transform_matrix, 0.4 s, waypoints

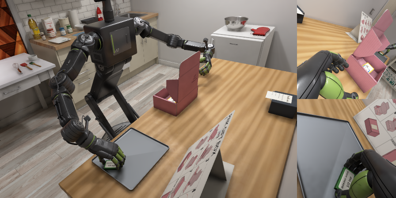R 528 -533 861, 1 0 -100, 77 64 0, 53, tips 16 12 124, 20 81 126, 4 81 125, -12 80 121, -27 77 109. L 495 269 953, -40 -83 -38, -90 43 0, 62, tips 15 -8 124, 21 -85 125, 4 -85 125, -13 -86 122, -27 -88 109. Base. Camera 1023 -828 1519, -56 62 -55, 78 63 -7
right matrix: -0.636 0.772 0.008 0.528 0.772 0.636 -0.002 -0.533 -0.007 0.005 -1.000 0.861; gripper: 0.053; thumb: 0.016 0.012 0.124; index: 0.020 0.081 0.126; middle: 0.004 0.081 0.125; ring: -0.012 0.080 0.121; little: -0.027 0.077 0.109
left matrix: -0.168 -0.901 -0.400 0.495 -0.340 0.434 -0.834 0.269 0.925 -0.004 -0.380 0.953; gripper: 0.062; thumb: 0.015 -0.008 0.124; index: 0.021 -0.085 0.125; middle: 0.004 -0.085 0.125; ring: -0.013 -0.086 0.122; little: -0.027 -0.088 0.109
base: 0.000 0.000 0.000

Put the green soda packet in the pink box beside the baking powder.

right matrix: -0.636 0.772 0.008 0.528 0.772 0.636 -0.002 -0.533 -0.007 0.005 -1.000 0.897; gripper: 0.039; thumb: 0.017 0.038 0.120; index: 0.020 0.065 0.123; middle: 0.004 0.072 0.123; ring: -0.012 0.076 0.121
left matrix: -0.168 -0.901 -0.400 0.495 -0.340 0.434 -0.834 0.269 0.925 -0.004 -0.379 0.953; index: 0.021 -0.086 0.125; middle: 0.004 -0.086 0.126; ring: -0.012 -0.085 0.121
